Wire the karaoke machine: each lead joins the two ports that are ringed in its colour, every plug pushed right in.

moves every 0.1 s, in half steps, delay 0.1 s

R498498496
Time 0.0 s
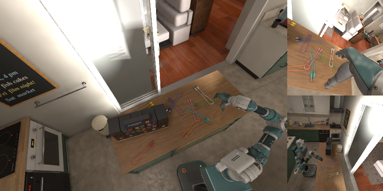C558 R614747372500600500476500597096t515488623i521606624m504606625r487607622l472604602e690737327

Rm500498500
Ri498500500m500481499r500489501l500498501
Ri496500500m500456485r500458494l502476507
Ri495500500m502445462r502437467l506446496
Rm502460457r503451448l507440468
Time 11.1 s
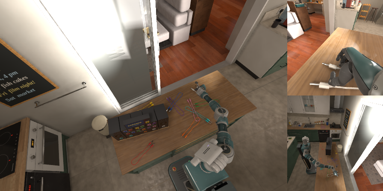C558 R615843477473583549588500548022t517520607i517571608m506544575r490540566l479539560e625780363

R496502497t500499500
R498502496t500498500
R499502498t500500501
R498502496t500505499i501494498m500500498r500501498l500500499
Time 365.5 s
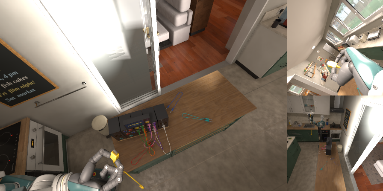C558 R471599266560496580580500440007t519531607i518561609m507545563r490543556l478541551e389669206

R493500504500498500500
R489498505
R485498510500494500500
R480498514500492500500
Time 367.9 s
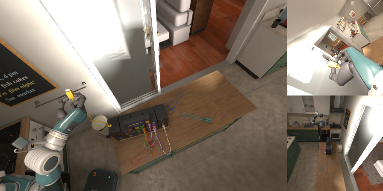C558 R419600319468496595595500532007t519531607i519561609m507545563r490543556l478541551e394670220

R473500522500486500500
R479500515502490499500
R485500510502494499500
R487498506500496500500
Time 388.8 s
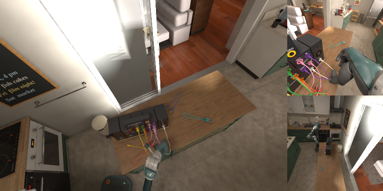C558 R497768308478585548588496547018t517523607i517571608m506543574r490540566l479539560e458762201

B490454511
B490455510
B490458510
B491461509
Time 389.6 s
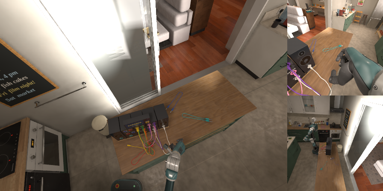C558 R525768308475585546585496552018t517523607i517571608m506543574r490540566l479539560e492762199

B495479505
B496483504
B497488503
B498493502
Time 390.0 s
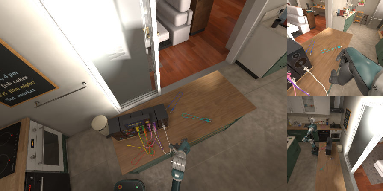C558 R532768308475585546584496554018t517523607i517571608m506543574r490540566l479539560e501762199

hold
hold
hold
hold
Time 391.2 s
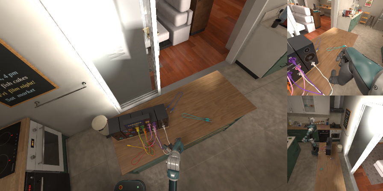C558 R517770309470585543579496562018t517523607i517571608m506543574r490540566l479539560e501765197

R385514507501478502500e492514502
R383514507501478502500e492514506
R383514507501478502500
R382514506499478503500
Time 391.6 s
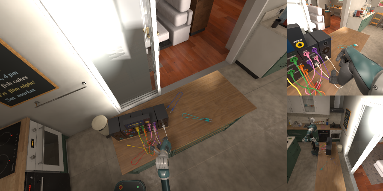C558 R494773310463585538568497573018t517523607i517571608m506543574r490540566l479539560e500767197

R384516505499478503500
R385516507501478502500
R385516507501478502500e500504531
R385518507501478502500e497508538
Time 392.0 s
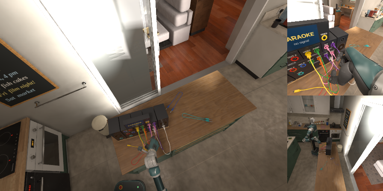C558 R470777311456584532556498583018t517523607i517571608m506543574r490540566l479539560e500767201

R386522506499476503500e493512539
R394534502499472503500e488518533
R403548498499470503500e483526524
R411564496501466502500e480528514
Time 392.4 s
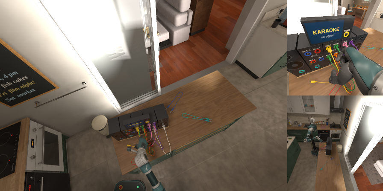C558 R447782312451584523541499591018t517523607i517571608m506543574r490540566l479539560e499769209

R419574496501466502500e479528511
R434582497501470502500e476530505
R449592501499478503500e474532502
R467600505500486500500e470534497
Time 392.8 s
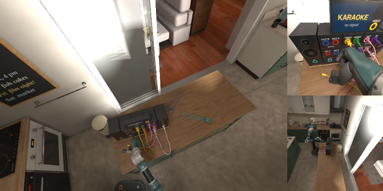C558 R431796312446583511520499598018t517523607i517571608m506543574r490540566l479539560e494775212

R480606510500494500500
R488612511500498500500
R490612512
R492602511
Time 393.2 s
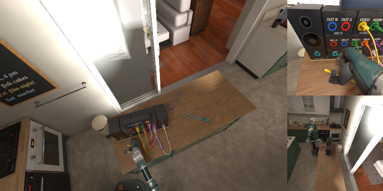C558 R426818314444583507513500599018t517523607i517571608m506543574r490540566l479539560e488783212

R492588511e468528503
R495564507
R496542504
R499518503
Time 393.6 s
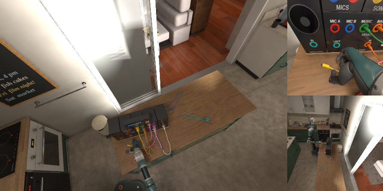C558 R424837316444583507513500599018t517523607i517571608m506543574r490540566l479539560e481788213

hold
hold
hold
R486504498
R470510499
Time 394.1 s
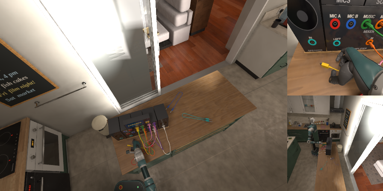C558 R424839317444583508513500599018t517523607i517571608m506543574r490540566l479539560e480789213

R458518501500498500500
R459522503
R471522501501498497500
R484516499
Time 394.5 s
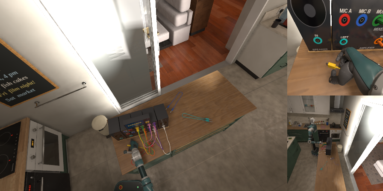C558 R417843318444583507513500599018t517523607i517571608m506543574r490540566l479539560e475792215

R495508498
hold
hold
hold
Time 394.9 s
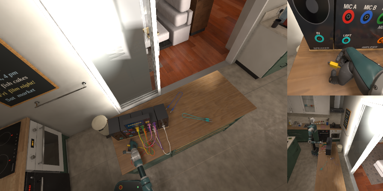C558 R416845318445583507512500599018t517523607i517571608m506543574r490540566l479539560e474793215

R498502496
R498506496
R497508499
R497508499
R497508499
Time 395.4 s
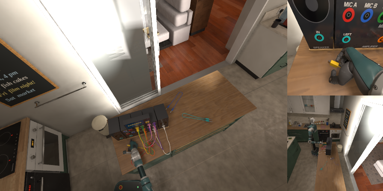C558 R416846318445583507512500599018t517523607i517571608m506543574r490540566l479539560e473794215

R499498498m500501501
hold
hold
R496500497
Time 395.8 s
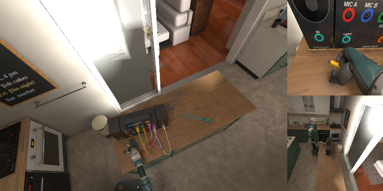C558 R416846318445583507512500599019t517523607i517570608m506544574r490540566l479539560e473794215

hold
hold
Rt500502500i500498500
Rt501505500i501495500
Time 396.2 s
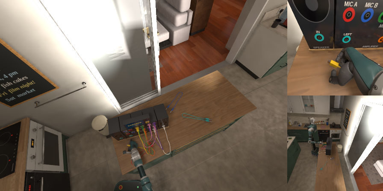C558 R416846318445583507512500599019t517524607i517570608m506544574r490540566l479539560e473794215

Ri501495500
Ri501495500
R499500498i500495500
Rt500501500i500495500
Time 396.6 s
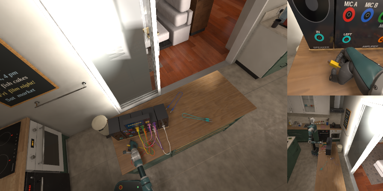C558 R416846318445583507512500599011t517528607i518564608m506544574r490540566l479539560e473794215

Rt500502500i500495500
Rt500504500i501495500
Rt500504500i501494500
Rt500504500i501494500
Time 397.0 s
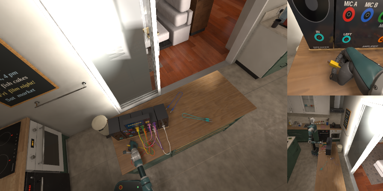C558 R416846318445583507512500599005t517531607i518558608m506544574r490540566l479539560e473794215

Ri500499500
R496502497t500502498i500497497m500499499r500500499l500500499
R496504497t501505496i501494495m500500497r500500497l500500498
R497506499t501508495i502491494l501500497
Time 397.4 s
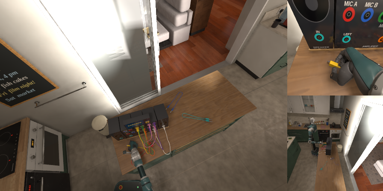C558 R416846318445583507512500599002t518533606i518556608m506544574r490540566l479539559e473794215

R499506498m500500497r500500497
R498508496t500509496i502490495m500500497r500500497l501501497
Rm500500497r500500497
R497506495m500500497r500500497l500500498
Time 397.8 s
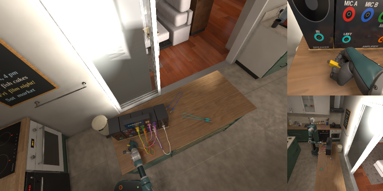C558 R416846318445583508512499599001t519534606i519556608m506544570r490540562l479539556e473794216

Rm500500497r500500497l500500498
hold
Rm500500497r500501497l500501498
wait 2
Rm500501498r500501499l500501499
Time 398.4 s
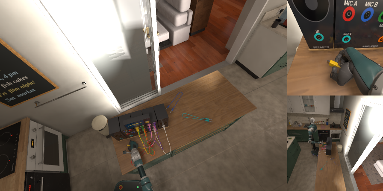C558 R416846318445583507512499599001t519534606i520556608m506544564r490541557l479540552e473794215

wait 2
R498498496i501489494r499501499
R498494496t499509495
R498482496498500501500t500510495r499501499
R503466496497502504500t500506496i502491495r500501499l500501499
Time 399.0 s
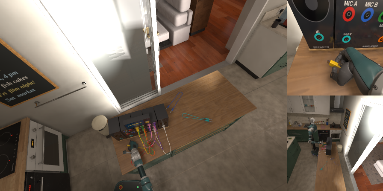C558 R416846318445583507512500599002t518534606i519556608m506545563r490542556l478541551e473794215

R514452493493506508500t499503498i501494497
R528446488486510512500
R539440485479512515500
R547436483474514520500t500503498
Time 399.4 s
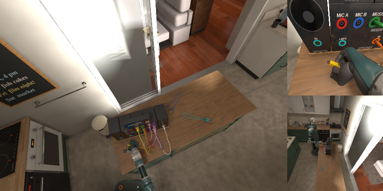C558 R419838316441581505516506599002t518534606i518556609m506545563r490543556l478542550e478791215

R549434482471516522500e546462493
R548434480471518522500
R548434480473516522500t500504498i501492496
R550434479473516522500t501505497i502491495
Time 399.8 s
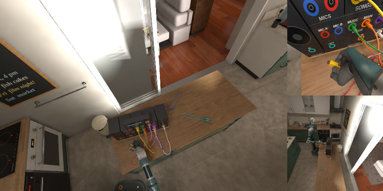C558 R428824313430572497524528593002t517534606i518556609m506545563r490543555l478542550e487783213

R550434479471516523500t501507496i502490494
R550436479471516522500i502489494
R549438482472516521500t500509495i502489493e529462492
R547438487472516521500i503488492
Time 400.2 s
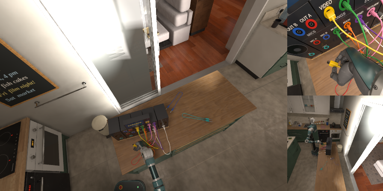C558 R439811308419558493528550582002t518534606i518556609m506545563r490543555l478542550e495774212

R547442499471516523500i502489493
R546448515471516523500t501507497i502490494
R545452531472516521500t501503498i501493496r500501500
R543456541472516521500t501503499
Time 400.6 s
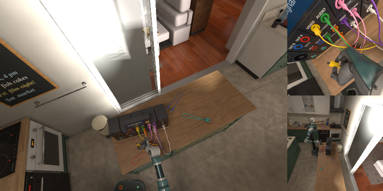C558 R449799308410543492528569567001t517534606i518556608m506545563r490543555l478542550e500768213

R542456544472516521500t501505498i501493497
R543456541472516521500
R542456539472516521500
R542458539472516521500
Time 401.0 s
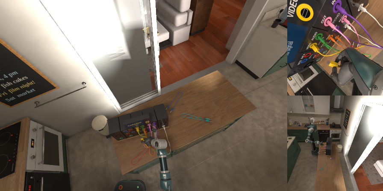C558 R458789318404528496523585548002t517534606i518556609m506545563r490543556l478542550e500765224

R541458542473516522500
R541456542473516522500
R538458539472516521500
R531462540475516517500
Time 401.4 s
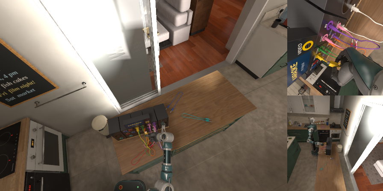C558 R467780327401513503513595528002t517534606i518556609m506545563r490543556l478542550e497762236

R519474542482512513500
R505482542490506507500
R495492534
R493496521
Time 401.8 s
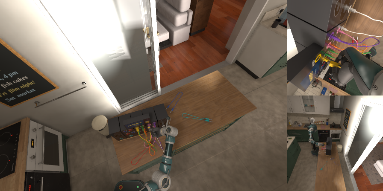C558 R472774336401504510505599514002t517534606i518556609m506545563r490543556l478542550e493758248

R495498507
R497498499500502500500
R496498497
R496498497
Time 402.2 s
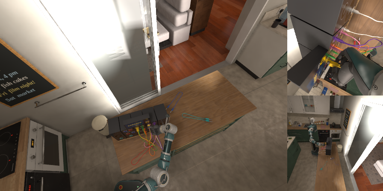C558 R472774340401504510505599513002t517534606i518556609m506545563r490543556l478542550e492757251

hold
hold
hold
hold
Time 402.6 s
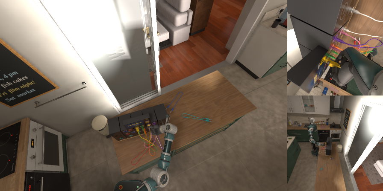C558 R471774340401503511505599513002t517534606i518556609m506545563r490543556l478542550e492757251

R496498497
R496496500498502501500
R493494504498504501500
R493494504498506501500
R493494504498506501500
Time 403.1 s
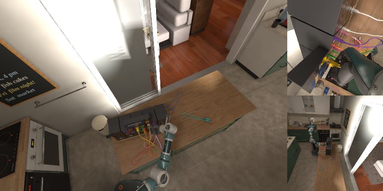C558 R471773341401503512505599512002t517534606i518556609m506545563r490543556l478542550e491757252

R495494503498506501500
R493494504
R494496505
R493498508
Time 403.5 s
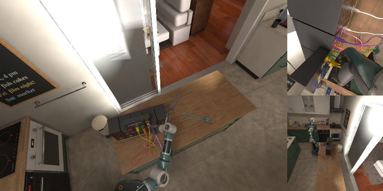C558 R470773342401503515504599511002t517534606i518556609m506545563r490543556l478542550e491757252

R495498507
R496498504
hold
Rt501506497i502491495
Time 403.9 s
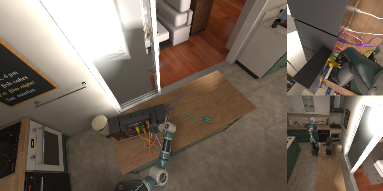C558 R470773344401503515504599511002t517534606i518556609m506545563r490543556l478542550e490757253

Rt501507496i502490494
Rt501509496i502489494
Rt503515492i504483489m500500501r500499501l501499501
R497494499t504523486i506477482
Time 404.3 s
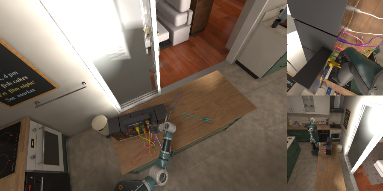C558 R470773344401503515504599511001t517534606i518556609m506545563r490543556l478542550e490756254

Rt504524484i506476480
R496492500t504524484i506475480r500501500
Rm500500499
R498490501
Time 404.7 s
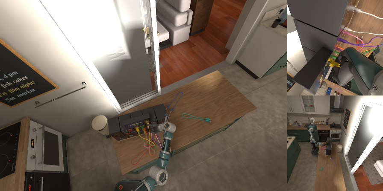C558 R469773344401503515504599511000t516535606i518556609m506545564r490543557l479541551e490756254

R497490504r499500499
R496490506
R496492509
R495492512
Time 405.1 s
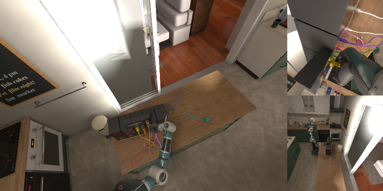C558 R469772344401503515504599510000t516536606i518557610m507545563r490543556l479541551e490756254

R496492513
R495490516
hold
R496490513
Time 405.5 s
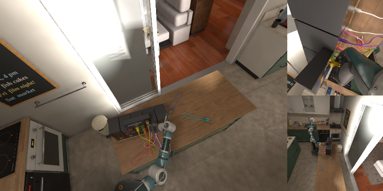C558 R469772345401503516504599510000t515536606i518557610m507545563r489543556l478541551e489756256

hold
hold
hold
hold
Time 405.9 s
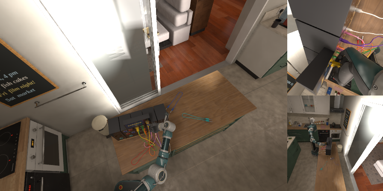C558 R469772345401503515504599510000t514536605i518557610m507545563r489543556l478541551e489755256

hold
hold
hold
R501492497496496497500
R504492485488490495500
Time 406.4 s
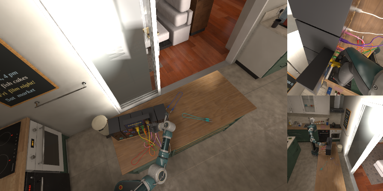C558 R469772345401503515504599510000t515536606i518557610m507545563r489543556l478541551e489755256

R505492475486486494500
R507494470486486494500
R506496472
Rt503520487i505479484l500501499
